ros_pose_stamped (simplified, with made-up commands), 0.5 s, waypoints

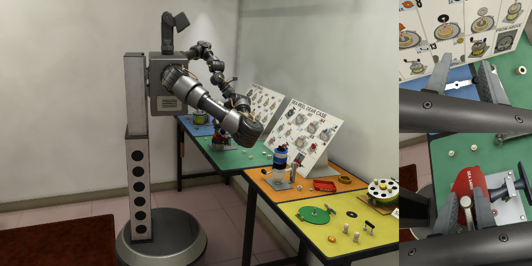R 318 -59 102, -9 68 -73, 99 14 0, 22. L 513 236 177, 67 -24 -71, -34 -94 0, 38. Base. Camera -48 -1564 642, 16 93 -34, 99 -16 2
right_pose: {position: {x: 0.3183, y: -0.0590, z: 0.1023}, orientation: {x: -0.612, y: -0.700, z: -0.242, w: 0.278}}
right_gripper: {position: 0.0222}
left_pose: {position: {x: 0.5132, y: 0.2355, z: 0.1773}, orientation: {x: 0.910, y: -0.160, z: 0.378, w: 0.067}}
left_gripper: {position: 0.0379}
base: {forward: 0.0000, left: 0.0000, turn_left: 0.000}

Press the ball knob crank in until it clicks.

right_pose: {position: {x: 0.3177, y: -0.0598, z: 0.1195}, orientation: {x: -0.613, y: -0.701, z: -0.239, w: 0.276}}
left_pose: {position: {x: 0.5131, y: 0.2356, z: 0.1771}, orientation: {x: 0.910, y: -0.160, z: 0.377, w: 0.064}}
